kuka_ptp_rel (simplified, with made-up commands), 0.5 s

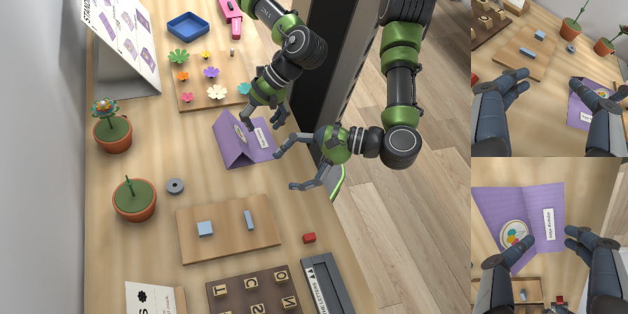R joints -59 -9 103 -40 -99 -85, 298 10 863, 0 0 -100, -76 64 0, 46, tips 0 -32 146, 12 31 147, -12 31 147. L joints 25 -19 95 76 -99 18, 407 137 896, 66 -55 -51, -46 -83 30, 61, tips 0 40 146, 12 -39 146, -12 -39 146. Torso joints 736. Base. Camera 861 269 1564, -50 -30 -81, -55 83 4

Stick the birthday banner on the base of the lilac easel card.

R: PTP_REL {A1 -0.27, A2 0.22, A3 6.80, A4 -1.11, A5 -5.50, A6 -4.50}
R: GRIP(46.2)
L: GRIP(61.9)
